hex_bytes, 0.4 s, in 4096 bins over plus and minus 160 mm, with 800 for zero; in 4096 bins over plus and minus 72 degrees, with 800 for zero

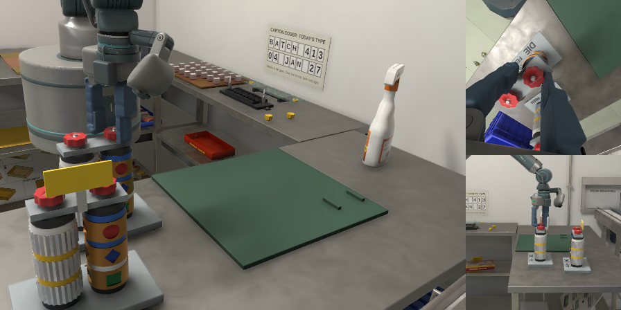R -177 286 705, 0 100 0, 91 0 -42, 44. Camera 477, 3 41 91, 100 -7 0

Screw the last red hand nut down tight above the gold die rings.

7CF7EA69B80180478A82D
